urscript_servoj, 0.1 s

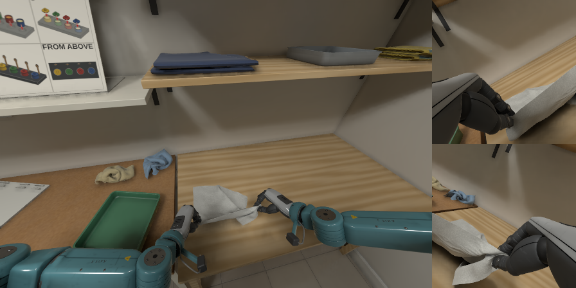R joints 36 78 -78 130 -25 -33 112, 391 -234 107, 26 36 -90, 94 10 31, 0, tips 17 42 125, 22 51 126, 7 46 124. L joints 59 29 -103 125 -13 -77 109, 389 -3 109, 26 -36 -90, -95 9 -31, 0, tips 12 -41 124, 21 -46 124, 4 -47 125. Torso joints 324. Base. Head -12 38. Camera 147 -18 632, 77 -16 -62, -21 -98 0
servoj([0.6260, 1.3571, -1.3653, 2.2660, -0.4298, -0.5737, 1.9525]) # right
rq_move(255) # right
set_thumb([0.017, 0.042, 0.125]) # right
set_index([0.022, 0.051, 0.126]) # right
set_middle([0.007, 0.046, 0.124]) # right
servoj([1.0331, 0.5122, -1.7997, 2.1775, -0.2286, -1.3464, 1.9076]) # left
rq_move(255) # left
set_thumb([0.012, -0.041, 0.124]) # left
set_index([0.021, -0.046, 0.124]) # left
set_middle([0.004, -0.047, 0.125]) # left
set_torso([0.324])
set_base([0.000, 0.000, 0.0000])
set_head([-0.2092, 0.6642])

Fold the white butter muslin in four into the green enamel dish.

servoj([0.5680, 1.3627, -1.3714, 2.2776, -0.5314, -0.5990, 2.0157]) # right
rq_move(254) # right
set_thumb([0.019, 0.072, 0.110]) # right
set_index([0.018, 0.029, 0.115]) # right
set_middle([0.005, 0.038, 0.120]) # right
servoj([1.0021, 0.5067, -1.8306, 2.1874, -0.2783, -1.3731, 1.9243]) # left
set_thumb([0.019, -0.071, 0.109]) # left
set_index([0.018, -0.028, 0.115]) # left
set_middle([0.005, -0.037, 0.119]) # left
set_head([-0.2118, 0.6643])
